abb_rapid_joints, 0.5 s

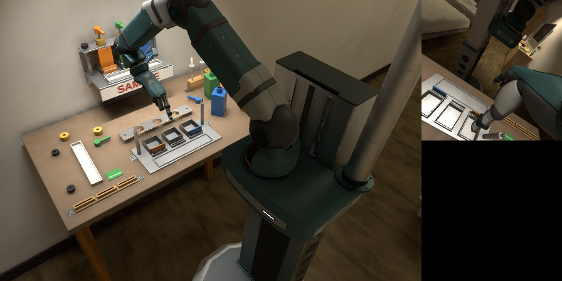R joints 81 47 82 89 -166, 109 -450 1039, -15 1 -99, 4 100 0, 71, tips 15 -12 123, 15 105 124, 6 43 75. Torso joints 750. Base. Camera 538 365 1720, -46 -58 -67, -79 61 2
MoveAbsJ [80.9,47.1,82.0,88.8,-165.5], vmax, fine, tool0;
g_MoveTo 71.5;
Set_thumb [14.9,-12.1,122.8];
Set_index [15.5,105.5,123.8];
Set_middle [6.3,43.3,74.5];
Set_torso [750.4];
Set_base [0.0,0.0,0.0];

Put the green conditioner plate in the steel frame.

MoveAbsJ [81.0,47.1,81.9,89.0,-165.6], vmax, fine, tool0;
g_MoveTo 71.1;
Set_thumb [15.8,-11.4,123.3];
Set_index [15.7,105.9,123.6];
Set_middle [6.3,43.3,74.8];
Set_base [138.2,0.0,0.0];
